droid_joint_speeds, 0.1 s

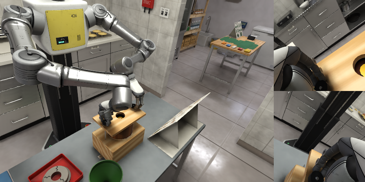R joints 75 31 -78 73 117 -94 -113, 601 -101 253, 0 0 -100, -98 21 0, 23, tips 15 31 134, 26 70 136, 7 70 135, -11 44 68. L joints 50 42 -72 118 22 -86 87, 599 98 252, 0 0 -100, -100 -3 0, 23, tips 15 -31 134, 25 -70 135, 6 -70 135, -11 -44 68. Torso joints 887. Base. Camera 1096 -488 865, -53 64 -56, 72 68 10

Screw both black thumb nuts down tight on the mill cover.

[-0.20, 0.49, 0.12, 0.53, 0.09, 1.05, 1.49, 0.92, 0.000, 0.000, 0.000, 0.000, 0.000, 0.000, 0.000, 0.000, 0.000, 0.000, 0.000, 0.000, 0.18, 0.49, -0.15, -0.05, 0.60, 1.56, -1.68, 0.92, 0.010, -0.030, -0.021, 0.002, 0.013, -0.011, 0.001, 0.022, -0.005, 0.000, 0.000, 0.000, -0.003, 0.000, 0.000, 0.00]
